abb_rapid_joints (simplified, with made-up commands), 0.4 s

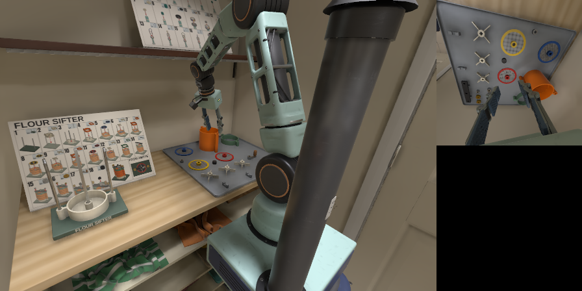R joints -1 18 -13 102 -21 48 68, 529 -186 199, 15 -37 -92, 92 39 -1, 50. Torso joints 346. Base. Camera -167 374 499, 70 -59 -40, -63 -78 6
MoveAbsJ [-1.0,18.4,-13.5,102.2,-20.8,48.2,67.9], v10, fine, tool0;
g_MoveTo 50.3;
Set_torso [345.7];
Set_base [0.0,0.0,0.0];

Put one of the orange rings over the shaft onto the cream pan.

MoveAbsJ [2.5,30.8,-18.2,89.1,-19.6,50.9,74.2], v300, fine, tool0;
Set_base [-0.1,-0.1,0.0];
